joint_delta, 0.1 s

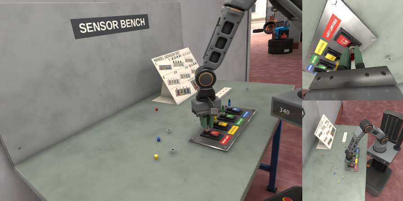R joints 29 37 118 0 25 -109, 401 -188 59, 0 0 -100, 99 -16 0, 13. Torso joints 545. Base. Camera 794 404 435, -28 -90 -34, -93 34 -13

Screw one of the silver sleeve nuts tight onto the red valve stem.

R500502499501499748487 B500500500
